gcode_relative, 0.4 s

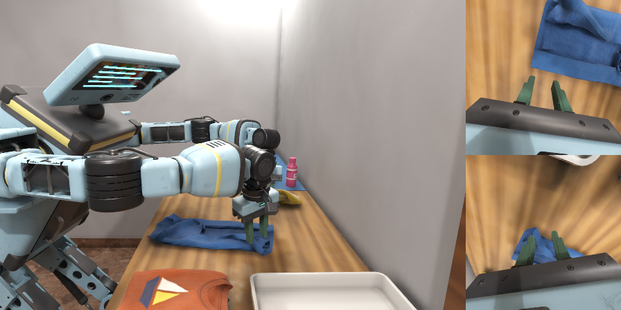R 644 -115 78, 4 20 -98, -75 -64 -16, 33. L 655 114 82, 1 -20 -98, -100 -1 0, 34. Base. Camera 672 -858 455, -12 97 -22, 99 13 2

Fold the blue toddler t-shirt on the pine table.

T1 G91 G1 X-1.1 Y-1.0 Z-7.0 A-0.5 B3.1 C-13.4 S33.0
